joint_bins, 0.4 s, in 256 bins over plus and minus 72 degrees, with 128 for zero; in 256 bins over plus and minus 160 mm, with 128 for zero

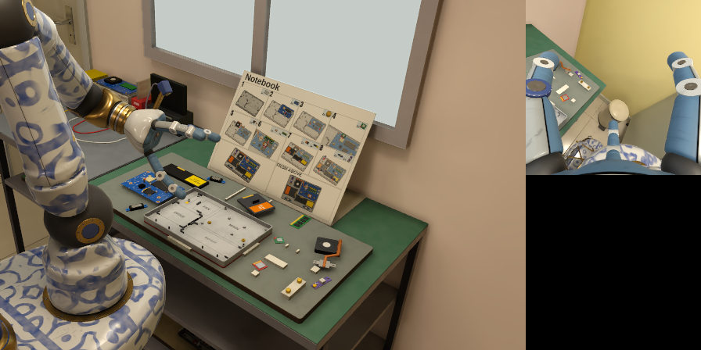R joints 16 -14 60 146 -54 83 -130, 297 -48 321, 34 -90 -29, -94 -34 -3, 142, tips 0 -82 147, 71 41 147, -71 41 147. Torso joints 519. Base. Camera -360 -677 812, 70 50 -50, 61 -79 7

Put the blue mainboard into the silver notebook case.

129 128 127 127 131 123 139 255 128 128 128 128 128 128 128 128 128 128 128 128 128
